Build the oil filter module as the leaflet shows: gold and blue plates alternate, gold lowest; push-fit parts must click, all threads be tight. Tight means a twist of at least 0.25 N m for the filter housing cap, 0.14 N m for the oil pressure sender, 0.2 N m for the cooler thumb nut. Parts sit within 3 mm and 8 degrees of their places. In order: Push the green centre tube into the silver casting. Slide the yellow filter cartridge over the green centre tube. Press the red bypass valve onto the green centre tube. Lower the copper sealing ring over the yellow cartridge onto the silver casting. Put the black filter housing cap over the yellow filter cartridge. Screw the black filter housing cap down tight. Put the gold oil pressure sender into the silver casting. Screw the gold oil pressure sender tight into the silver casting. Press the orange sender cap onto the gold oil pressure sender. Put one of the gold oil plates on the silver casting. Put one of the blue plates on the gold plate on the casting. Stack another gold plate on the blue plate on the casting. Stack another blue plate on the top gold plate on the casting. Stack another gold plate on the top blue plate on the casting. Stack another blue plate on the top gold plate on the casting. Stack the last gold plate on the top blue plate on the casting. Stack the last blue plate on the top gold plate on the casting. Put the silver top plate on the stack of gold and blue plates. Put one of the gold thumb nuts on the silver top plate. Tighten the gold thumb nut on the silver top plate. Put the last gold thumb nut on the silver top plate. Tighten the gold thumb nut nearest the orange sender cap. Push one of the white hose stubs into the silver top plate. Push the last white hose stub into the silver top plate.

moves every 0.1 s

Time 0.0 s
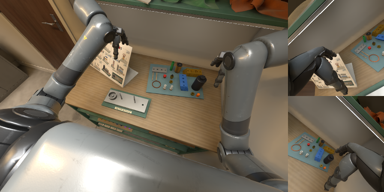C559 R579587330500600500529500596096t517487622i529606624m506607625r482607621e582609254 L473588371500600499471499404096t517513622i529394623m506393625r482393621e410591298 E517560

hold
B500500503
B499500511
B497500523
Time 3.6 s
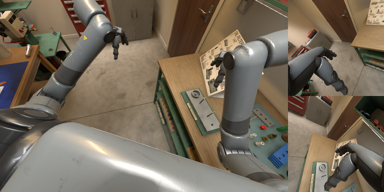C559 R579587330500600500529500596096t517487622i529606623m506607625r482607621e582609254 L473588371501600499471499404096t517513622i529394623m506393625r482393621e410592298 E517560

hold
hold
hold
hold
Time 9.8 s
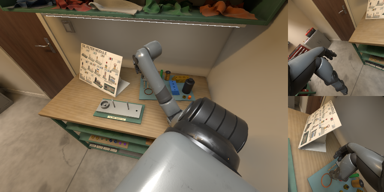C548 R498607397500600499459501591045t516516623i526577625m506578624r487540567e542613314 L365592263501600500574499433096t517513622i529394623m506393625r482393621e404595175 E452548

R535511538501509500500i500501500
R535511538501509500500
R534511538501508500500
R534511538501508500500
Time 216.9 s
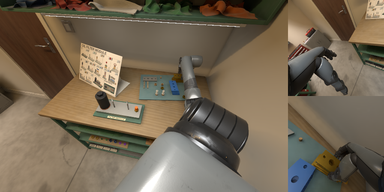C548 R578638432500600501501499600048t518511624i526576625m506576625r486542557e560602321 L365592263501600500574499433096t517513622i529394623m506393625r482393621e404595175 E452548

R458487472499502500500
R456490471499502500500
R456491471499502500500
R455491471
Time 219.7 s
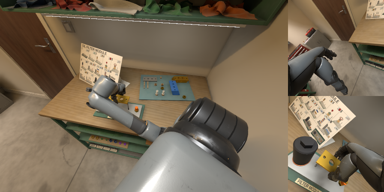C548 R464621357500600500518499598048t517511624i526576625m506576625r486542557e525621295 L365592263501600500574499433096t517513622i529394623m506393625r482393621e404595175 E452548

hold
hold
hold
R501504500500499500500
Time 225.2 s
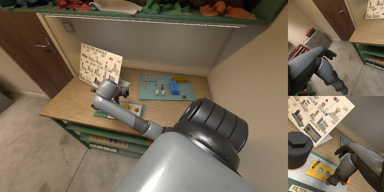C548 R469625361500600500533500594081t516498624i528595625m506595625r487540566e528621297 L365592263501600500574499433096t517513622i529394623m506393625r482393621e405595176 E452548

R533480532500517500500e486496508
R538493535500517499500e493497507
R539501535500517499500
R540505535501516499500
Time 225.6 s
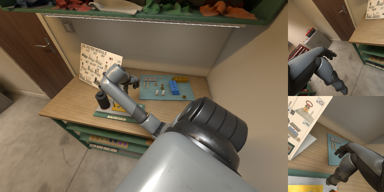C548 R484620375500600499556501583081t516498624i528595625m506595625r487540566e524619301 L365592263501600500574499433096t517513622i529394623m506393625r482393621e404595175 E452548

R542507534501516500500
R543507532500517500500
R544506530500517500500e499496508
R545506527501517499500e499497508
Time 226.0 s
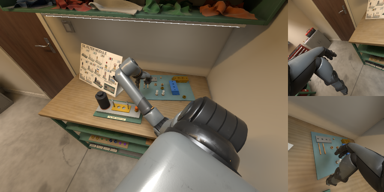C548 R503623389499600499575501567081t516498624i528595625m506595625r487540566e526618305 L365592263501600500574499433096t517513622i529394623m506393625r482393621e404595175 E452548

R546507525501517499500e498497508
R547507524501516499500e496496508
R548507522501516500500e492494508
R549507519500517500500e498494511
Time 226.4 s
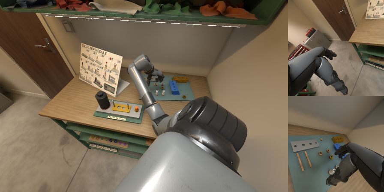C548 R523626399499600500589501546081t516498624i528595625m506595625r487540566e524616309 L365592263501600500574499433096t517513622i529394623m506393625r482393621e404595175 E452548

R550507517500517499500
R551507516501516499500
R551508514501516499500
R548508513500516499500
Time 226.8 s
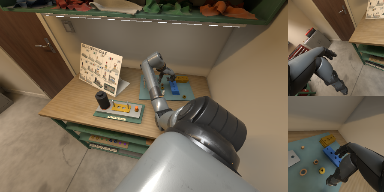C548 R545630406500600500597500522081t516498624i528595625m506595625r487540566e528612316 L365592263501600500574499433096t517513622i529394623m506393625r482393621e404595175 E452548

R543509511500515500500
R535510508501512500500
R524511505501508499500
R513509503500505499500
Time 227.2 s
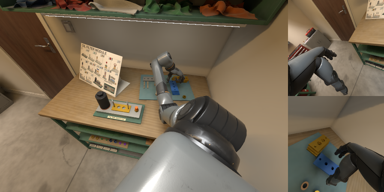C548 R560634410500600500600500504081t516498624i528595625m506595625r487540566e532609321 L365592263501600500574499433096t517513622i529394623m506393625r482393621e404595175 E452548

R505505501500503500500
R501502500
hold
R500500500
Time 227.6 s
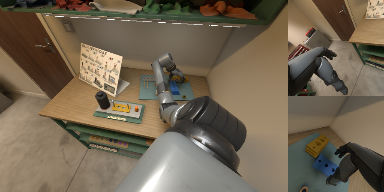C548 R562635410500600500600500502081t516498624i528595625m506595625r487540566e532608322 L365592263501600500574499433096t517513622i529394623m506393625r482393621e404595176 E452548

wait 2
R499504500t500504500i500496500m500496500
R499509501
R499513501500499500500t500504500i500496500m500496500
R499513502t500503500i500496500m500495500
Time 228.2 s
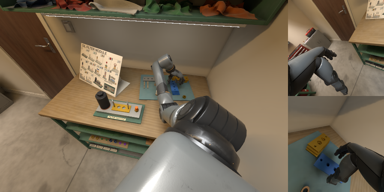C548 R562639411500600500600500502073t516502624i528591625m506591625r487540566e532608322 L365592263501600500574499433096t517513622i529394623m506393625r482393621e404595175 E452548

R499514501t500503500i500496500
R499513500t500503500i500495500m500495500
R500510499t500503500i500495500m500495500
R500506500t500503500i500495500m500495500
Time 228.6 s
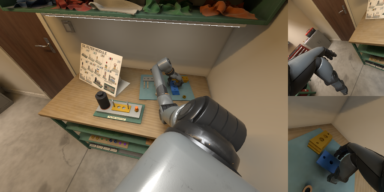C548 R561644411500600500600500503063t517505624i527585625m506585625r487540566e532609321 L365592263501600500574499433096t517513622i529394623m506393625r482393621e404595175 E452548

Rt500503500i500495500m500495500
Rt500504500i500495500m500495500
Ri500501500m500500499
Rt500504500
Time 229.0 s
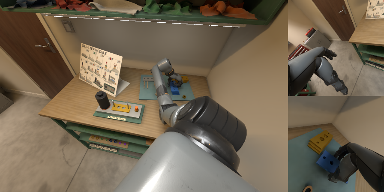C548 R561645411500600500600500503056t517510624i527582625m506581625r487540566e532609321 L365592263501600500574499433096t517513622i529394623m506393625r482393621e404595175 E452548

Rt500504500m500502500
R500500500t500504500
Rt500502500i500498500m500499500
Rt501508499i500494500m500495499r500500498
Rt501517498i499491499m500491498r500500497
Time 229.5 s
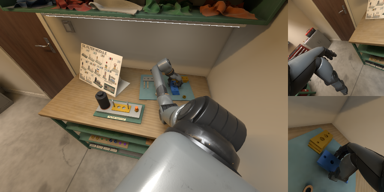C548 R561645411500600500600500503052t517513624i527582625m506582624r487540566e532609321 L365592263501600500574499433096t517513622i529394623m506393625r482393621e404595175 E452548

Rt501522496i499489499m500489498
Rr500500497
Rt502523495i499487498m500487497r500500497
R500499500i499486498m500486497r500500497
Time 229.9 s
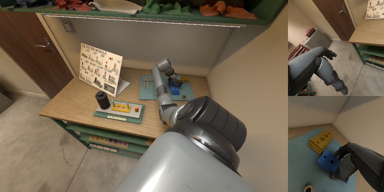C548 R561645411500600500600500503048t516516623i527581625m506581624r487540562e532609321 L365592263501600500574499433096t517513622i529394623m506393625r482393621e404595175 E452548

R500493500500499500500r500500497
R498486498500497500500t502523496
R489477493500493500500i499488499r500501497
R477472486500488500500
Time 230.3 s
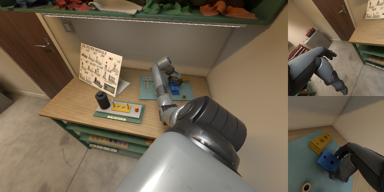C548 R559640410500600500600500508048t516515623i527579625m506579624r487541559e532610319 L365592263501600500574499433096t517513622i529394623m506393625r482393621e404595175 E452548

R466474480500484500500
R459481475500482500500m500488497r500501499e494515475
R455486474500482500500e494514473
R454489474500482500500
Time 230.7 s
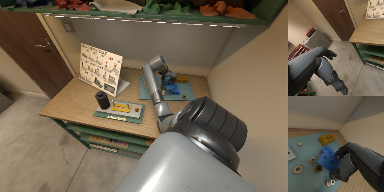C548 R542631400500600501594500533048t516514623i526579625m506579624r487542557e529616309 L365592263501600500574499433096t517513622i529394623m506393625r482393621e404595176 E452548

R454490473499482500500
R453491473499482500500
R453491473499482500500
R453491473500482500500
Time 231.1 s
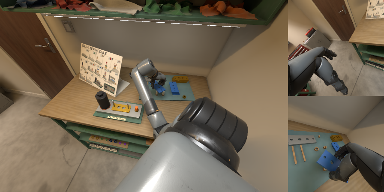C548 R522627389500600500582500557048t516514623i526579625m506579624r487542557e525620298 L365592263501600500574499433096t517513622i529394623m506393625r482393621e404595175 E452548

R453491473500482500500e495505482
R454491474499482500500e496503485
R454491473499482500500
R453491474500482501500
